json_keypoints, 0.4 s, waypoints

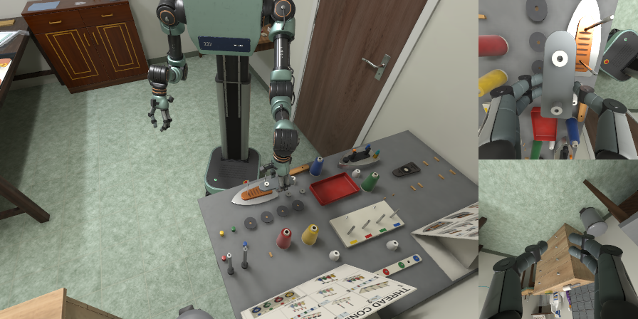R 390 -278 188, 39 -11 -91, 36 93 5, 32, tips 0 -25 145, 12 24 147, -12 24 147. L 621 275 158, 0 0 -100, -88 -48 0, 42, tips 0 30 145, 12 -29 146, -12 -30 147. Base. Camera 1189 199 942, -65 -8 -76, -12 99 0
{"right": {"points": [343.4, -265.0, 298.0, 380.8, -302.1, 187.1, 399.9, -253.6, 189.6], "thumb": [0.0, -25.2, 145.1], "index": [11.5, 24.0, 146.6], "middle": [-11.5, 24.0, 146.6]}, "left": {"points": [621.0, 275.2, 277.7, 593.8, 260.4, 157.7, 648.3, 290.0, 157.7], "thumb": [0.0, 29.6, 145.0], "index": [11.5, -28.6, 146.3], "middle": [-11.5, -30.5, 146.6]}, "base": [0.0, 0.0, 0.000]}

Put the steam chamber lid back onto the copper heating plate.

{"right": {"points": [343.2, -265.6, 298.0, 380.5, -302.7, 187.1, 399.6, -254.1, 189.5], "thumb": [0.0, -25.5, 145.2], "index": [11.5, 24.4, 146.7], "middle": [-11.5, 24.4, 146.7]}, "left": {"points": [587.7, 200.2, 269.2, 567.0, 189.2, 149.1, 609.0, 211.2, 149.2], "thumb": [0.0, -1.4, 133.0], "index": [11.5, -3.7, 138.4], "middle": [-11.5, -1.5, 136.6]}, "base": [0.0, -0.1, 0.000]}
